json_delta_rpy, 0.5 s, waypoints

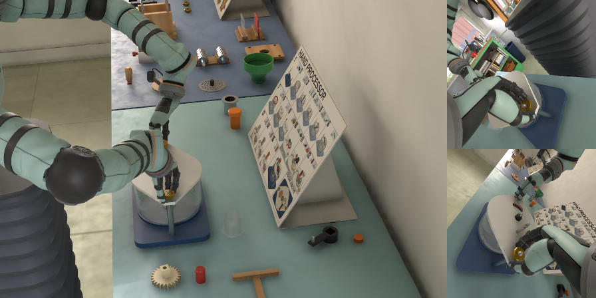R 411 -104 135, -1 -2 -100, 48 88 -2, 28, tips 13 20 104, 20 60 105, 5 60 105. L 413 106 137, 0 0 -100, 48 88 0, 27, tips 14 -18 105, 19 -59 105, 4 -58 105. Base. Camera 401 -1394 1082, 9 83 -55, 99 -13 -4

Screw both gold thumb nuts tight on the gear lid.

{"right": {"position": {"x": 2.9, "y": -0.7, "z": 1.9}, "rotation": {"roll": 0.6, "pitch": -0.5, "yaw": 47.5}, "grip": 0.48, "thumb": {"thumb_x": 0.0, "thumb_y": -5.6, "thumb_z": -0.1}, "index": {"index_x": 0.0, "index_y": 4.8, "index_z": 0.1}, "middle": {"middle_x": 0.0, "middle_y": 5.3, "middle_z": -0.1}}, "left": {"position": {"x": 0.4, "y": 1.9, "z": -1.1}, "rotation": {"roll": 0.5, "pitch": -0.3, "yaw": 48.0}, "grip": 0.48, "thumb": {"thumb_x": -1.2, "thumb_y": 4.5, "thumb_z": -0.4}, "index": {"index_x": 1.0, "index_y": -5.5, "index_z": 0.0}, "middle": {"middle_x": 1.0, "middle_y": -6.2, "middle_z": 0.0}}, "base": {"forward": 0.1, "left": 0.0, "turn_left": 0.0}}
